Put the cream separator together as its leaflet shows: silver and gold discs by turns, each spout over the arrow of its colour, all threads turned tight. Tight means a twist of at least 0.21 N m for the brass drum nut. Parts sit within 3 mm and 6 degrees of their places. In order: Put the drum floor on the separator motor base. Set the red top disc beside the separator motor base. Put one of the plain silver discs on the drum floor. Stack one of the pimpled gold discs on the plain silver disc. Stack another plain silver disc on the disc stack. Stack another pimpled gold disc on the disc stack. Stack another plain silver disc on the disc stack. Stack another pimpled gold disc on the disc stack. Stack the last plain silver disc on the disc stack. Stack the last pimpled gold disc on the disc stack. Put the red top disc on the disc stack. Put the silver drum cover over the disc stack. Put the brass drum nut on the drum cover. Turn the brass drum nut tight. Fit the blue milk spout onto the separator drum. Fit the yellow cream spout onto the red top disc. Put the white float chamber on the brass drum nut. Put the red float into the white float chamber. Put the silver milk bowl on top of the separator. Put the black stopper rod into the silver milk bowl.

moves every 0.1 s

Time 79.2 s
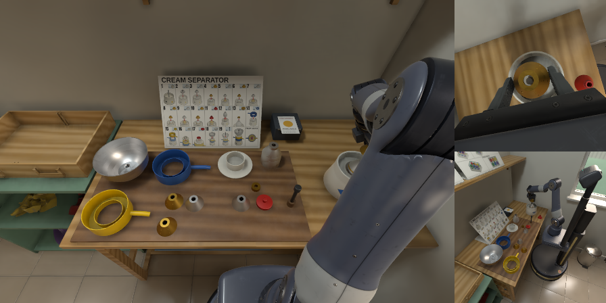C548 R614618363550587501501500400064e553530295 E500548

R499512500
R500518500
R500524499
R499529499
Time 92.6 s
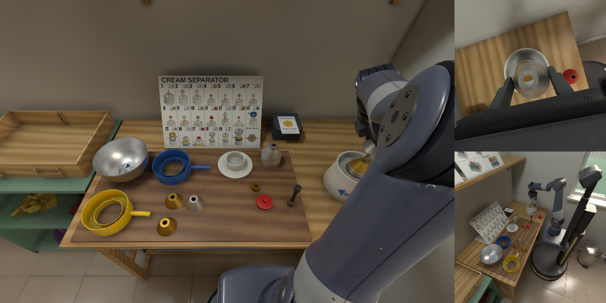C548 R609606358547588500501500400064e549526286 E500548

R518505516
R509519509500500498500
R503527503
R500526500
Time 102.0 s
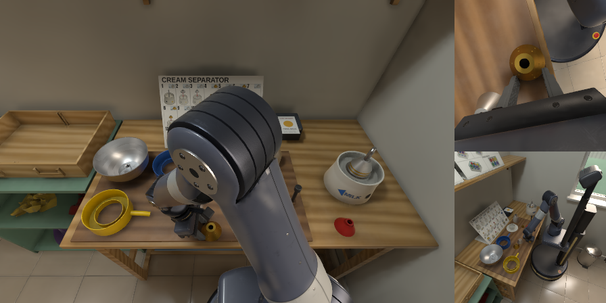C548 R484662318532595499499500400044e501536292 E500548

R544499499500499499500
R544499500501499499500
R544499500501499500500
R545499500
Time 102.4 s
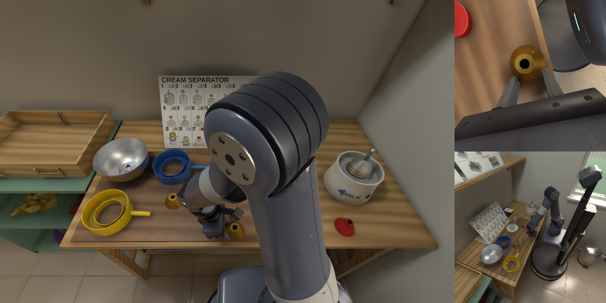C548 R503662318532595500501500400044e511532291 E500548

R544499500
R544499500
R544499500
R545499500
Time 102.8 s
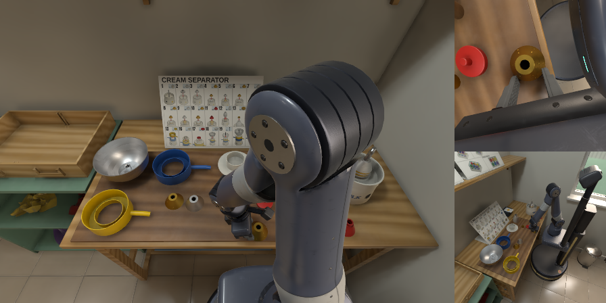C548 R522662318532595500501500400044e521529291 E500548

R545499501
R544499502
R544500502
R544500503
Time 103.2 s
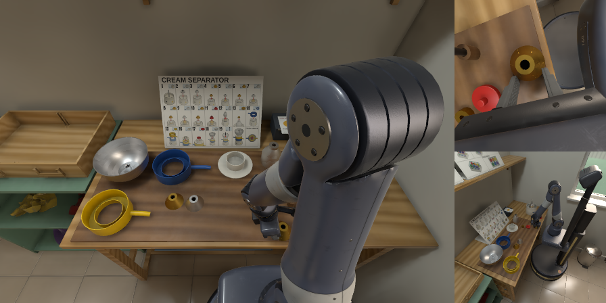C548 R541662319532595500501500400044e530528291 E500548

R543499504
R539499504
R533500504
R525500504
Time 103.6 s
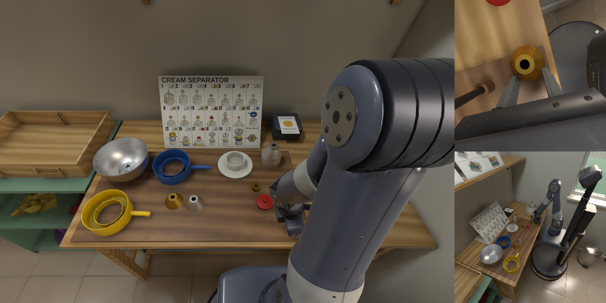C548 R557662320532595500501500400044e539527292 E500548

R519499503
R515499502
R512499502500500500500
R508500502
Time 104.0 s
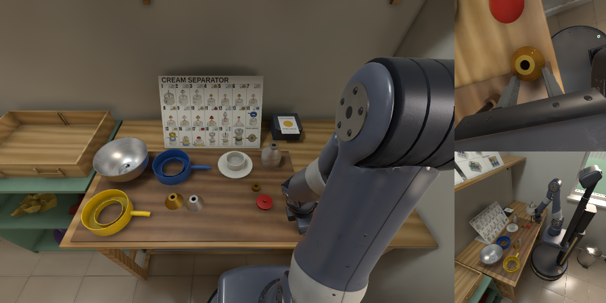C548 R564662321532595500501500400044e542528292 E500548

hold
hold
hold
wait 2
R499500500
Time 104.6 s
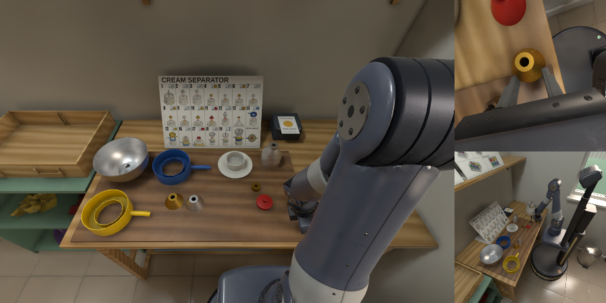C548 R564662322532595500501500400044e542528293 E500548

hold
hold
hold
R500500500500500500530
hold
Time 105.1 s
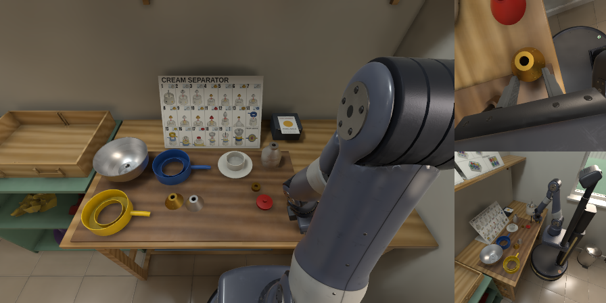C548 R564662322533595500501500400046e542528293 E500548

hold
hold
hold
hold
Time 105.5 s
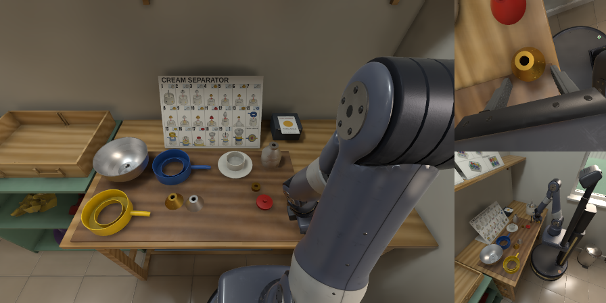C548 R564662322533595500501500400074e542528293 E500548

R504500500
R509500500
R514501500500500501500
R517503500
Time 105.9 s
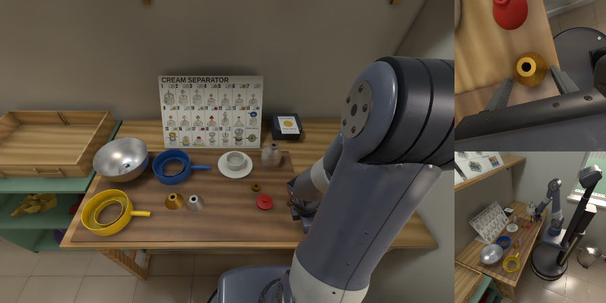C548 R567662322532595500501500400074e544528293 E500548

R515505499500500501500
R507507499
R502506499
hold
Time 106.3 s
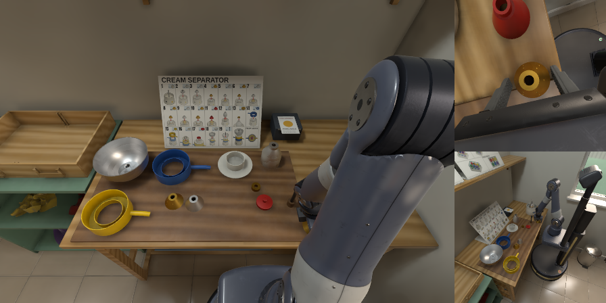C548 R571665322531595500501500400074e547529296 E500548

hold
R500500500
R500500500500500500494
hold
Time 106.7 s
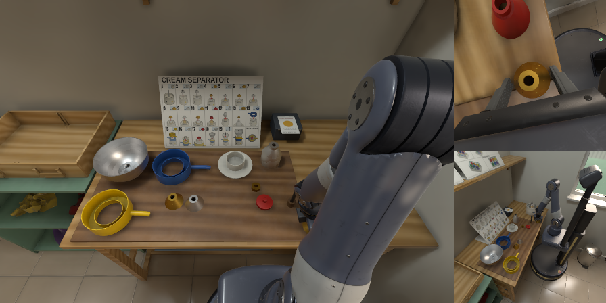C548 R571665322531595500501500400068e547529297 E500548

hold
R500500500500500500494
hold
R500500500500500500494
hold
R500500500500500500494
hold
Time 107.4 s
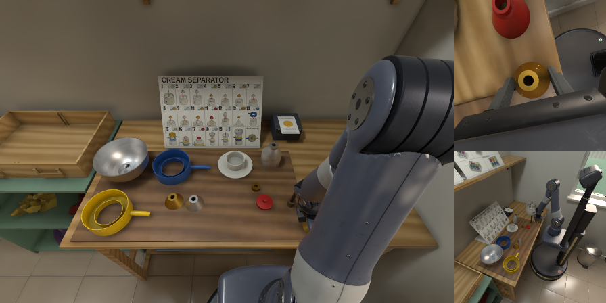C548 R571665322531595500501500400064e547529297 E500548

hold
R501493500
R501484500
R503471502
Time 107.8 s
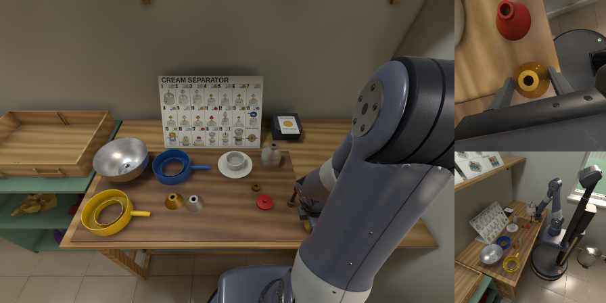C548 R571660322531595500501500400064e546528292 E500548

R506460505500500499500
R512453511500500498500
R517453516500500498500
R523456521500500497500
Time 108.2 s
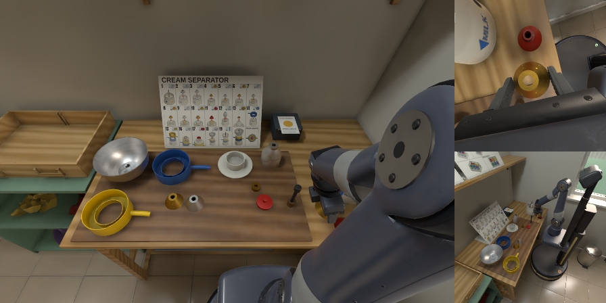C548 R577640328534594501501500400064e542523275 E500548

R528459526500500496500
R531463529500500495500
R533465530500500495500
R534466530500500495500
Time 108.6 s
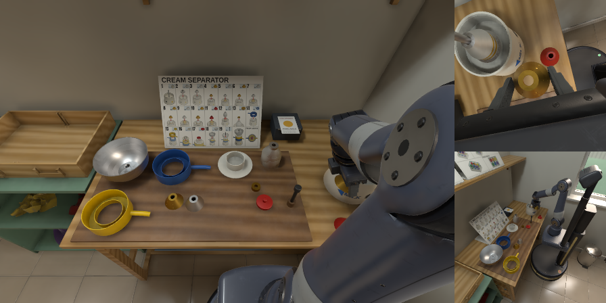C548 R590624340539592500501500400064e543523274 E500548

R534466530500499495500
R534466531500499495500
R533467530500500495500
R532471529500500495500
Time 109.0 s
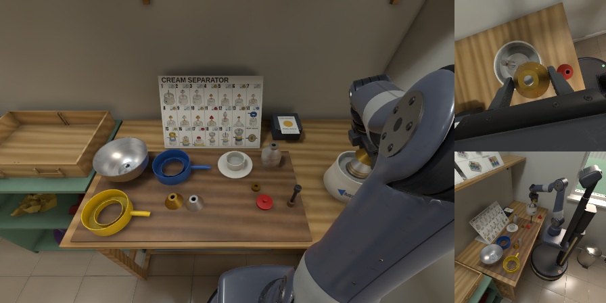C548 R604609353546589500501500400064e546525281 E500548

R531477528501500495500
R525492523501500496500
R518505516500500497500
R509519508
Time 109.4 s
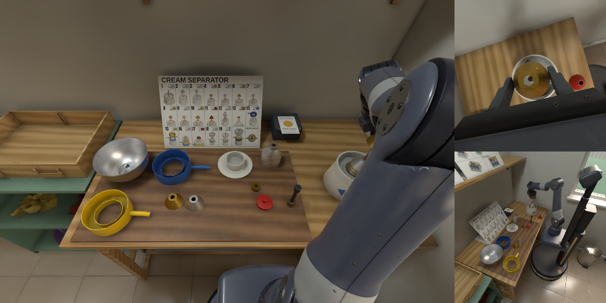C548 R614608362550587500501500400064e551528290 E500548

R503528503
R500526500
R500517499
R500509499
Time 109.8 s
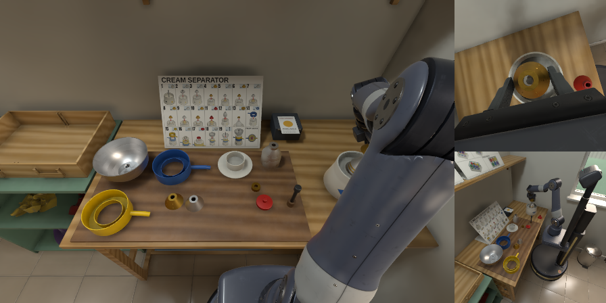C548 R614617362550587500501500400064e553529294 E500548

hold
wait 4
R499499499
hold
hold
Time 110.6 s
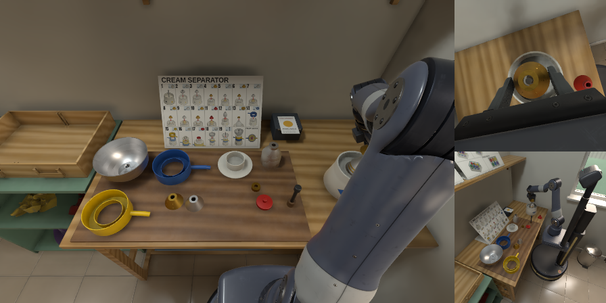C548 R614618362550587500501500400064e553529294 E500548

hold
R500501500
R500504501
R500510500
R500515500
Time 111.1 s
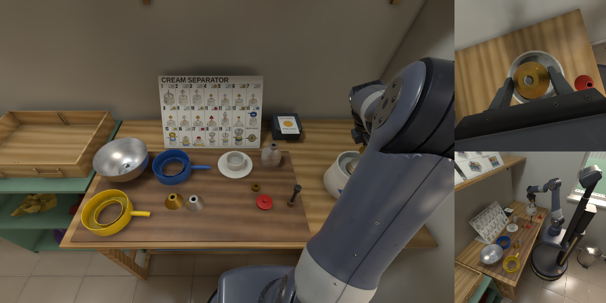C548 R614620362550587500501500400064e554530295 E500548

R500521499
R500524499
R500522499
R500516499
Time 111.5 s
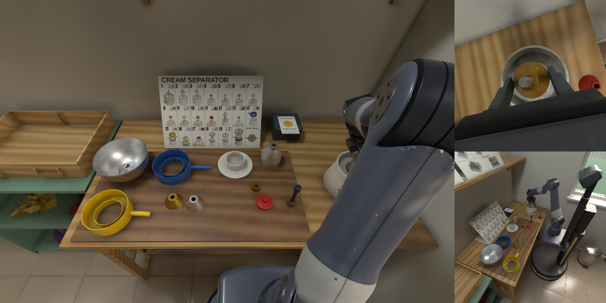C548 R614629362550587500501500400064e556532300 E500548

R500510499
R500506499
R500503499
hold
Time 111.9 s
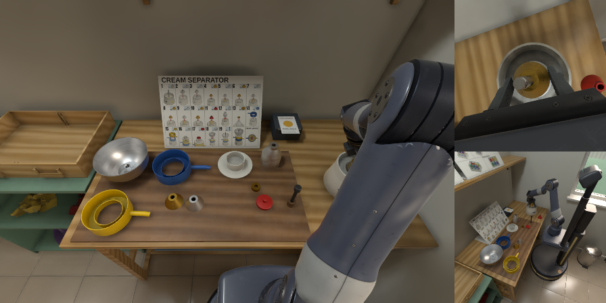C548 R614632362550587500501500400064e556533301 E500548

hold
R500501499500500500510
hold
R500500500
hold
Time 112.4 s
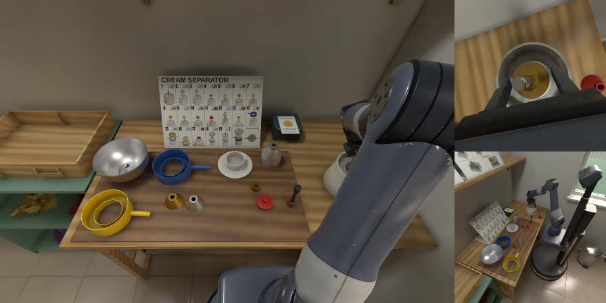C548 R614633362550587500501500400074e556533301 E500548

R500496500
R500490500
R496484499
R488480498
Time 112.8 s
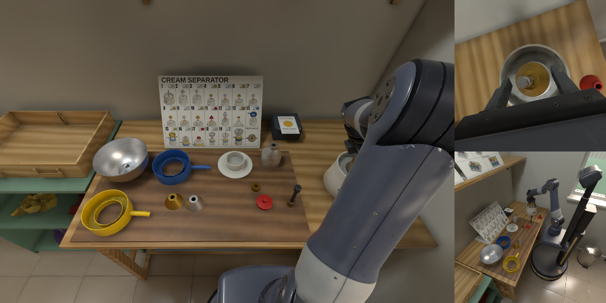C548 R613629362550587500501500400074e555532299 E500548

R476483496500500500494
R461489494500500499500
R452497494500500499494
R448502493
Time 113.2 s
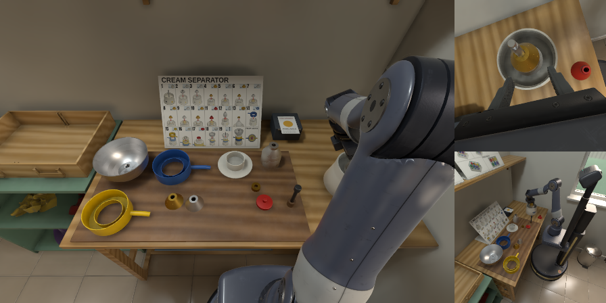C548 R598624360551586501502500400063e548528293 E500548

R447506493500500500494
R447507493
R447508493500501499494
R446508492
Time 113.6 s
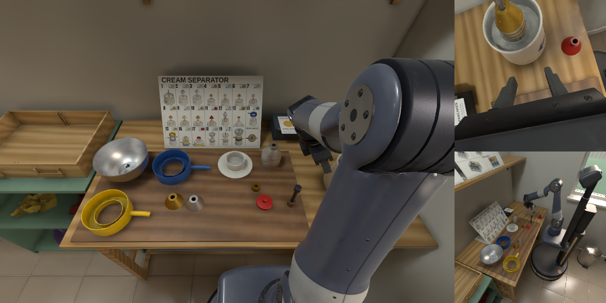C548 R575627357552585501501500400051e541527290 E500548

R447508493500500500493
R447508493
R447509493499500500500
R446509493
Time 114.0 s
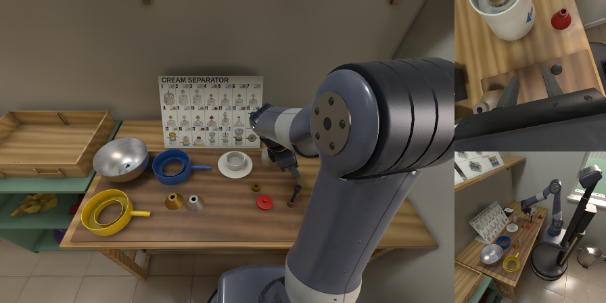C548 R552631354553585501501500400044e534527291 E500548

R447508493
R447508492500501500500
R447509493
R447509493500500500500
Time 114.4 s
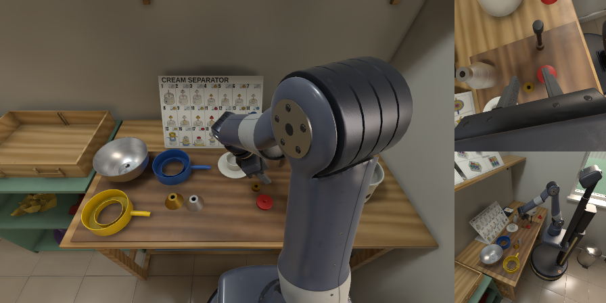C548 R529634351554584501501500400044e525529294 E500548

R447508493500500500500
R446508493
R446509493499500500500
R447509493
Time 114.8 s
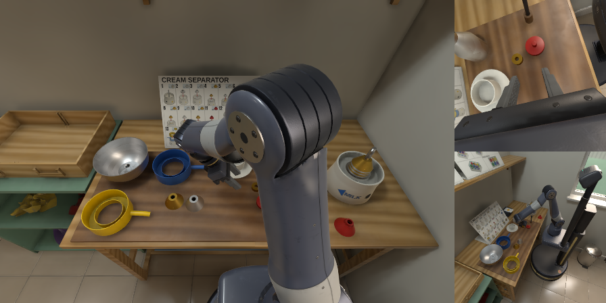C548 R506637348555584501501500400044e513534298 E500548

R447509493500500500500
R448509493
R447510493500500500500
R448511493
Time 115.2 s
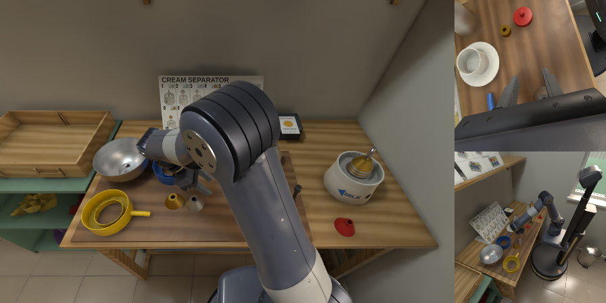C548 R484641345555583501501500400044e499541300 E500548

R453515494500500499500
R462519495
R474520496
R488518498
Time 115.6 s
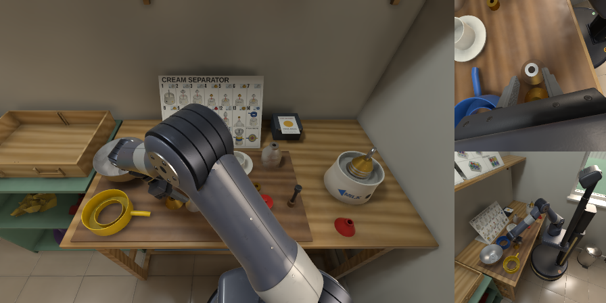C548 R466648343556583501501500400044e487550302 E500548

R497512499
hold
hold
hold
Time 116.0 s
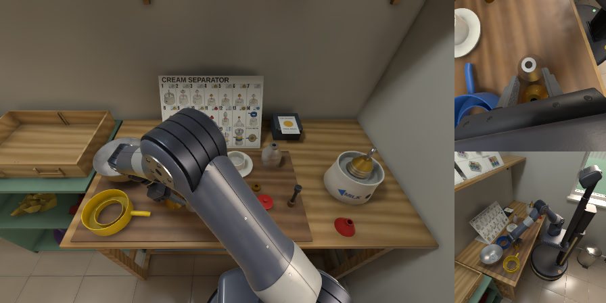C548 R465652343556583501501500400044e486552303 E500548

hold
hold
hold
R502500500
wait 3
R501506499
